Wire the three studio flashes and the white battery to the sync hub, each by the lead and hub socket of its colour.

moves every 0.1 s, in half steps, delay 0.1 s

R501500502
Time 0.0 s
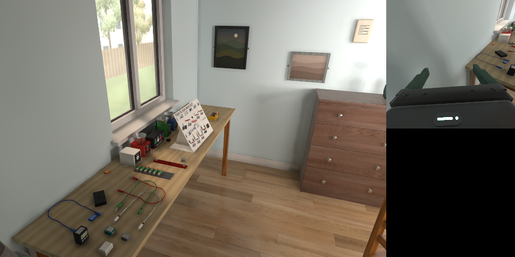C524 R324654367458523588591506542110e378560345

R501494502
R501482502e500482500
R499466502e499464498
R499454502e501454502
R501448502e507456510
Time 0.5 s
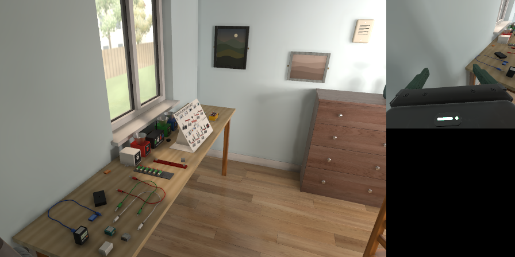C524 R324648367458523588591506542110e378556346

R501452502e506456508
R501458502e500458500
R499460502e499458498
R499462502e497460495
R501472502e490464485
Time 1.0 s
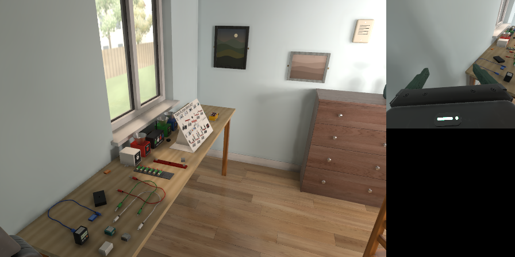C524 R324636367458523588591506542110e379544347

hold
hold
hold
hold
hold
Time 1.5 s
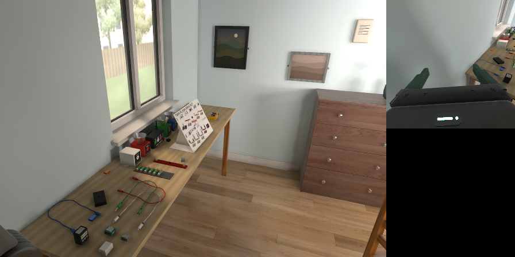C524 R324634367458523588591506542110e378540345

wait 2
R500500506498502501500
R501502511498504501500
R503504513496508501500
R503504518494510500500
R502506521493512502500
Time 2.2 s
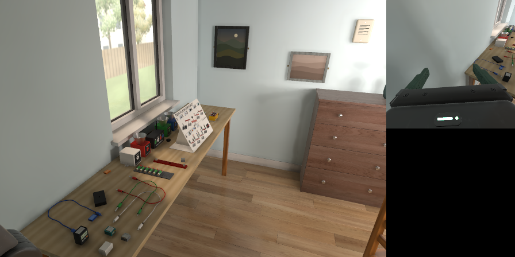C524 R324634369461524589592507539110e378540346

R503508526493514502500
R505508526491516504500
R508508531488518505500
R509510534488520505500
R511512536488524505500
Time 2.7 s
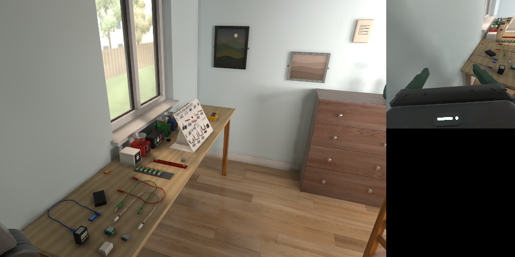C524 R325636375472531591596512525110e377539349

R512512539488526507500
R513512541487526509500
R515512542485528508500
R517514542485532510500
R519514543484534512500
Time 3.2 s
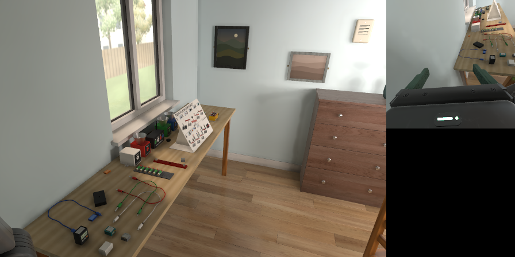C524 R328640385492541591598520499110e376539353

R521514543486534513500
R525516544486536515500
R527516545486538515500
R527514545485538517500
R527514545486540519500
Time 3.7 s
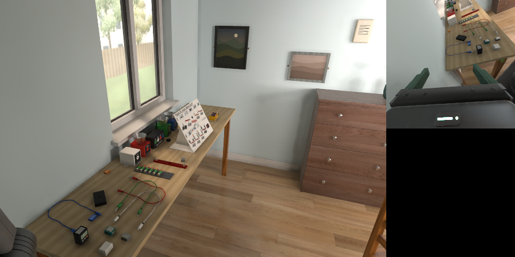C524 R334644397516554583589529464110e376538358

R529514543486542521500
R532514542488544522500
R534512543490544522500
R534510541492546523500
R534510541491548525500
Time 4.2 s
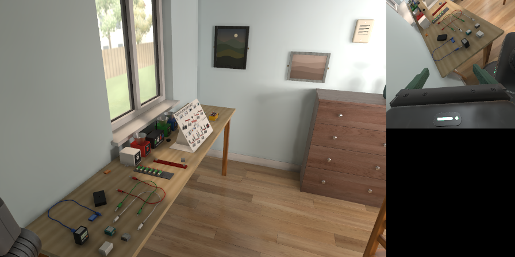C524 R342648409534568565561537429110e379538363

R534510541493548525500
R537508539495548526500
R537506539497548526500
R539504540499548527500
R541504538501548525500
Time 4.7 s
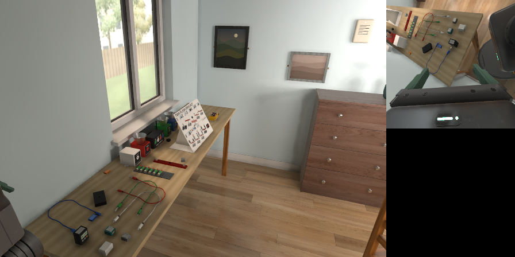C524 R351650420541581542514540409110e384538366

R541502538501550525500
R541500538503550526500
R543498539506548524500
R546496538506548524500
R548494536508548523500
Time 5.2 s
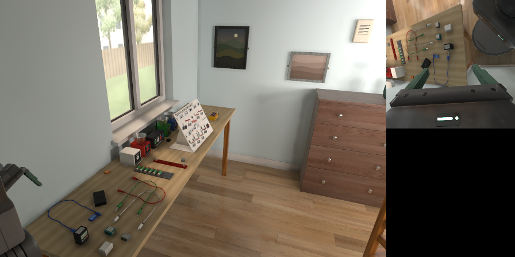C524 R362651430535590525462538416110e388537366

R548492536508546523500
R549490534511546522500
R551490533511546520500
R554490531511544520500
R554488530512542518500
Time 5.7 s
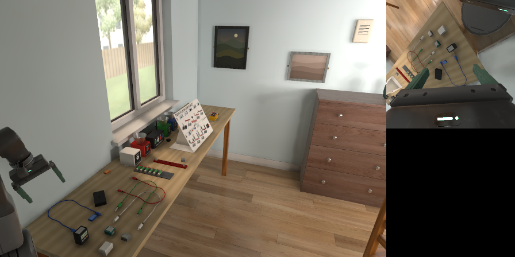C524 R375649440525595519423531444110e391537363

R555486528512540516500
R556486524512540516500
R556484522512538516500
R555484519513536514500
R553486517513534512500
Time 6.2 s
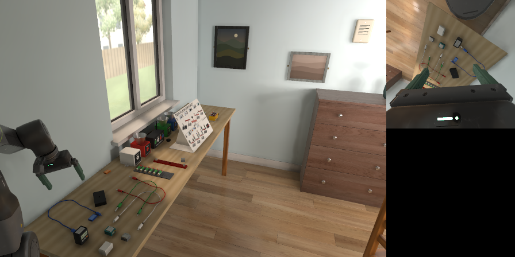C524 R390646447516596521404520481110e392538360

R552486514514532510500
R551484512512530510500
R547484509510528507500
R543486508510524507500
R542488507510522507500
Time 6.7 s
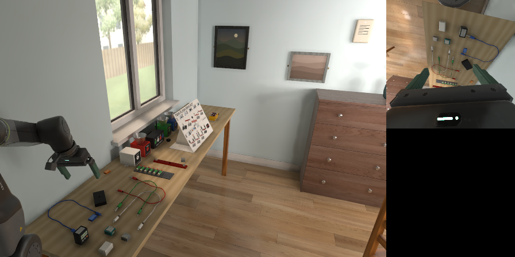C524 R404642451513595528401510512110e391538357

R538488504509522505500
R534488503507518504500
R529490502507516504500
R525492501505514504500
R519494499506510502500
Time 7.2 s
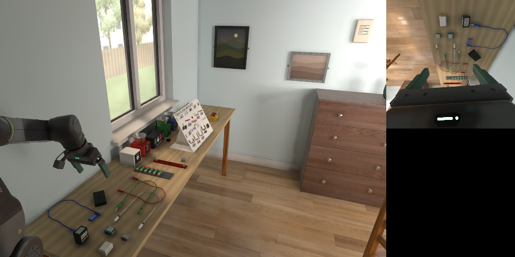C524 R414639453513593533405502530110e390538355

R515494500504508501500
R508496500
R504498501500502500500
R502500501
hold
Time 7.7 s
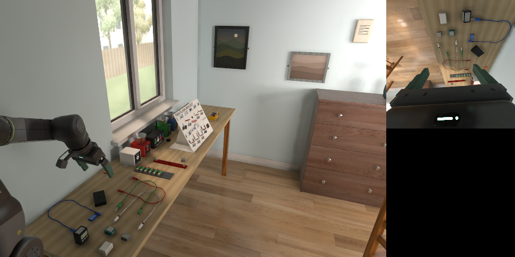C524 R417637453514593535407500536110e390538355

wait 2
B498498503
B494494508
B488488515
B482482522
B477477529
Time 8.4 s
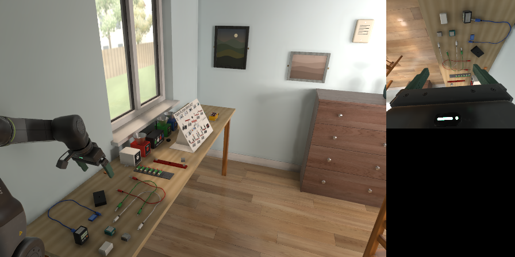C524 R417638452513593535406501534110e392538353

B473473536
B469468542
B465463547
B462459551
B459456555
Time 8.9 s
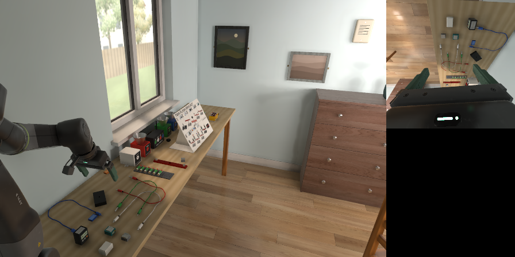C524 R423637445508593536402501521110e412538343

B456453559
B454450563
B453448565
B452447566
B451447567
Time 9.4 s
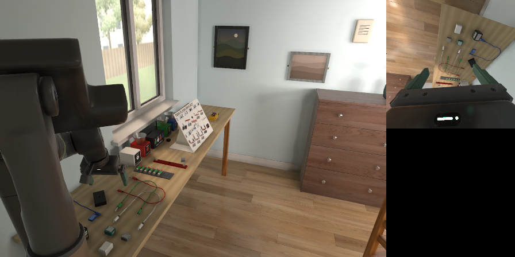C524 R433637435500593537400500498110e445538334

B451447567
B452448566
B453449564
B455450562
B457453559
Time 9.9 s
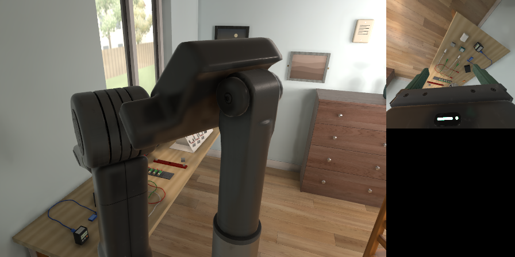C524 R447637427490593536404500474110e483538332

B459456556
B462460551
B465464546
B469468541
B474473535
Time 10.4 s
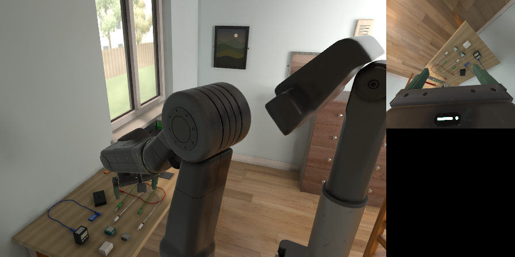C524 R459637424483593533411500455110e514538338

B479478528
B484484522
B488489515
B494494508
B498497502
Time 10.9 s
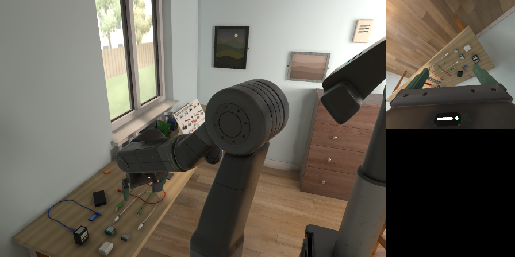C524 R465637424480593532416500446110e528538343

B501495500
B501490500
B501483500
B502477500
B502472500
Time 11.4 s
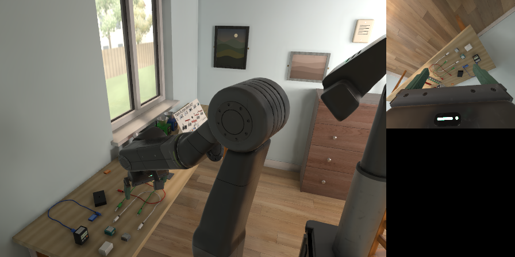C524 R466637427480593532416501446110e529538347

B503467500
B503462500
B504457500
B504453500
B505448499
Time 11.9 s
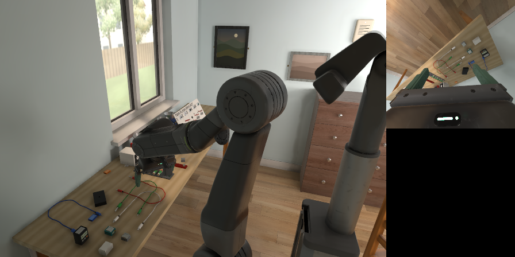C524 R471637445480593532416500446110e534538365

B505444499
B505441500
B505438500
B506435500
B506432500
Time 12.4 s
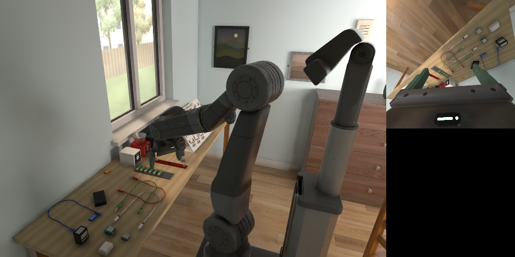C524 R478637475480593532416500446110e542538395

B507429500
B507428499
B507427499
B506426500
B506425500
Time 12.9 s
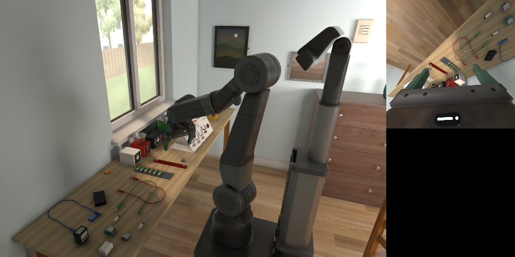C524 R488637513480593532416500446110e551538432

B506425500
B507426500
B507427500
B507428499
B506430499
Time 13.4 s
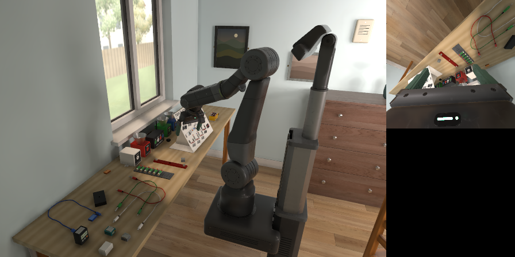C524 R498637552480593532416500446110e561538471

B506432500
B506435500
B505438500
B505441500
B505444500
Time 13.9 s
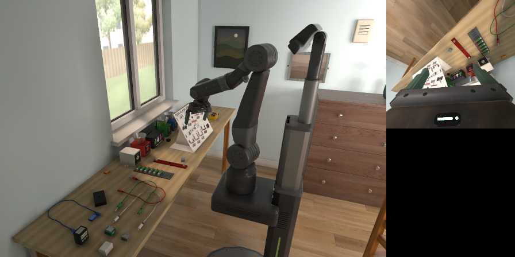C524 R507638587480593531416500446110e570538507

B505449500
B504453500
B504458500
B503463499
B503468499
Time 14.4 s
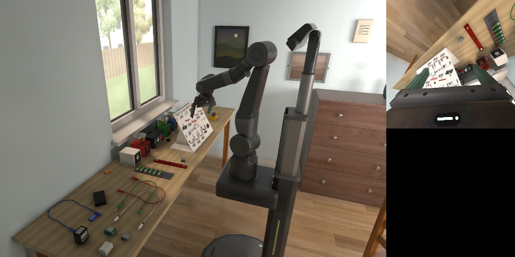C524 R514638613480593531416500446110e576538533

B502473500
B502478500
B501484500
B501489500
hold
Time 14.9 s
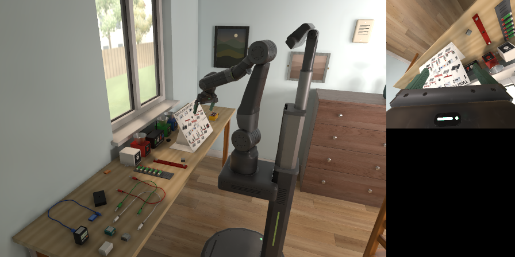C524 R517638627480593531416500446110e580538546

B501497500
B501494500
B501488500
B501481500
B502476500
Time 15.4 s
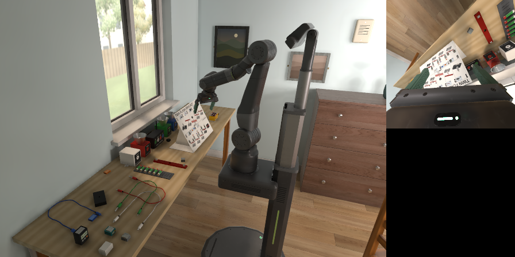C524 R518637630480593532416501446110e581538550

B503471500
B503466500
B503460500
B504456500
B505452500
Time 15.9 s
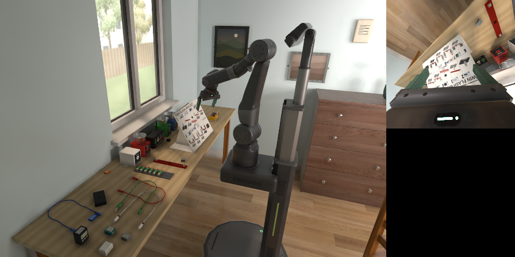C524 R522637646480593532416500446110e585538566

B505448501
B505443501
B505440500
B506437500
B506434500
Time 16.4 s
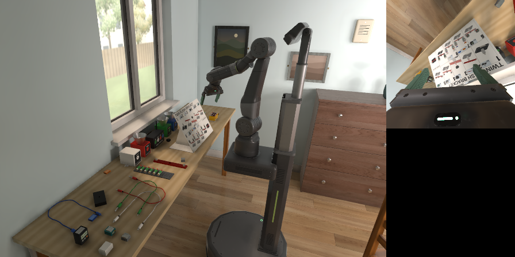C524 R529637674480593532416500446110e592538594

B506431500
B506429500
B507428500
B507427500
B507426500
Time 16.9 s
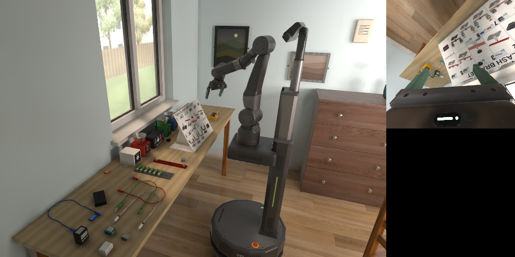C524 R538637710480593532416500446110e601538630

B507425501
B507425501
B507426500
B506427500
B506429500
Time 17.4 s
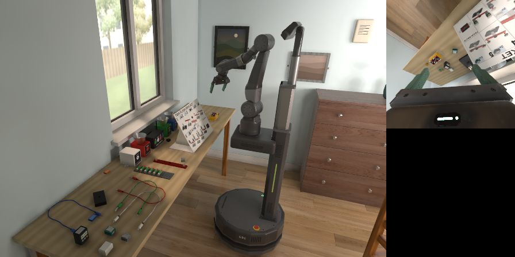C524 R548637750480593532416500446110e611538669

B506431500
B506433500
B506435500
B506438500
B506441500
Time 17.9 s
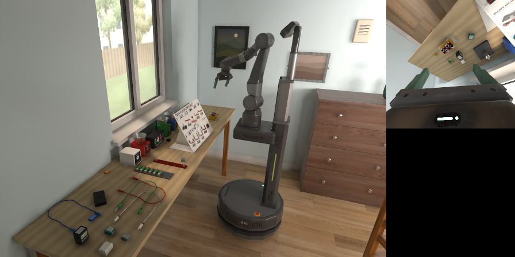C524 R557637786480593532416500446110e620538705

B505445501
B504450501
B504454500
B504458500
B504463500
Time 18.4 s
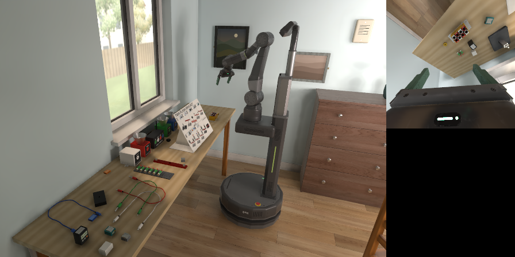C524 R564637814480593531416500446110e627538734

B503469500
B502474500
B502479500
B501484500
B501490500
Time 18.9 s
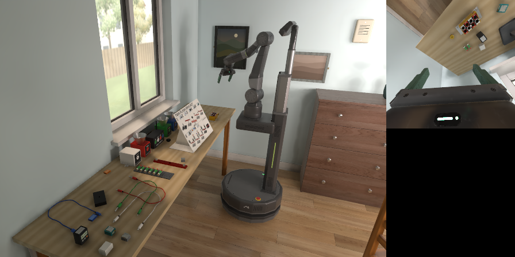C524 R568637830480593531416500446110e631538749

hold
hold
hold
hold
hold
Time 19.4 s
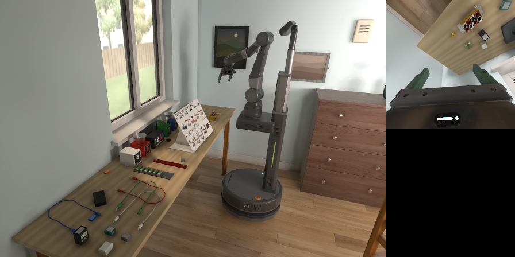C524 R569637832480593532416500446110e632538752

R497500489500496500500
R494500478498490499495
R490500462498484499500
R485502448499478498490
R481502433499470498500
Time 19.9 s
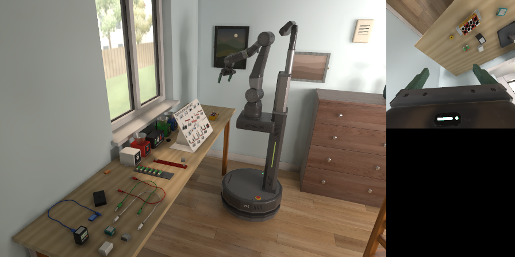C524 R567638827478593529420500440110e634538750

R478502421497466497491
R477502417497464497500
R476504414494462498495
R477502413494462498500
R477502413497462497495
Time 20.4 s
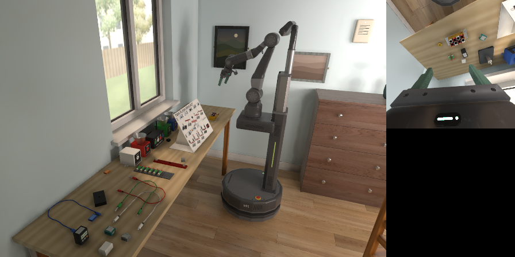C524 R562638807473594520442501419090e645540749

R477502413497462497500
R477502413494462498495
R475502412496462501500
R475502412497462503495
R475502412497462503500
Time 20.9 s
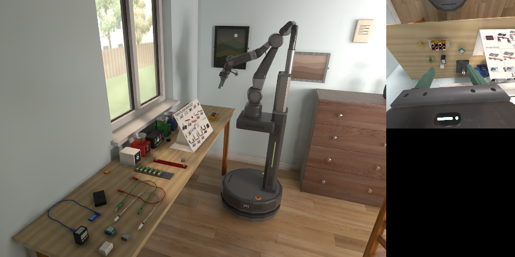C524 R556639784470595508473499404080e652541755

R477502413498462506495
R476502414498462506500
R476502414498462508495
R475502412498462508500
R475502412498464508495
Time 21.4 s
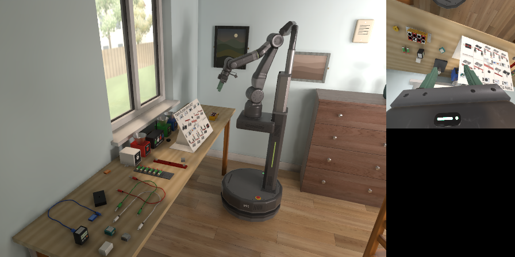C524 R551639760465594496508498400065e652541764

R476500414498464508500
R477500419500466506497
R480500430498470506500
R484502444499476504500
R490500462499484504500
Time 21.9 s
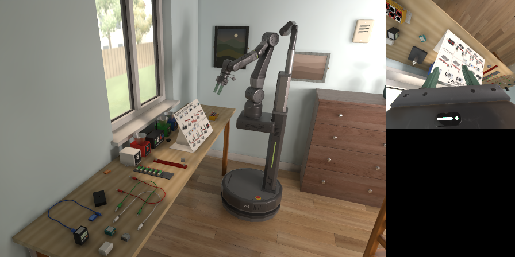C524 R545640739463591484539500408057e644540767

R494500478499490502500
R497500489498494501500
hold
hold
hold
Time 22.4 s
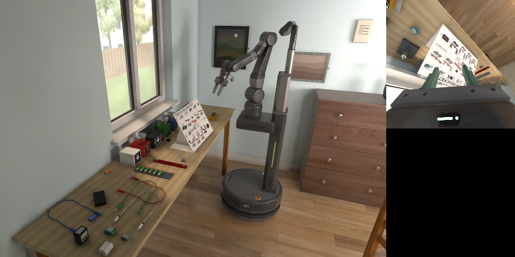C524 R544640733463591480547500412057e641539767

R487500494499496498500
R474502489497492495497
R455504481494486492500
R443504474491482489500
R427504465489478487500
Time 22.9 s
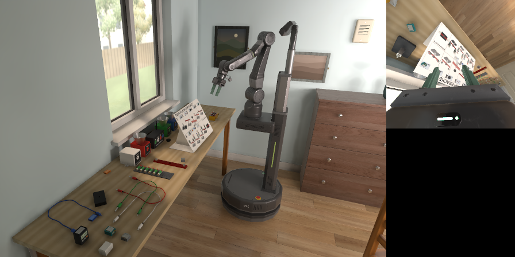C524 R539640730467591476552496415057e635538762

R415504462486474484500
R408504458484470483500
R406504457484470483500
R408504458486470484500
R409504460484470483497
